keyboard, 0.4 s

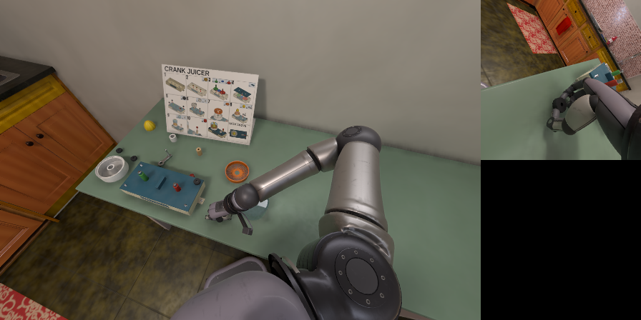R -75 631 181, 0 100 0, -100 0 -1, 12, tips 14 22 90, 14 55 91, 5 37 59, -8 34 53. Base. Head -22 55. Camera 631, 0 82 57, 100 0 0

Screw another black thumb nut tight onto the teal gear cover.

> x12 middle 0 0 -4 ring 0 0 -4
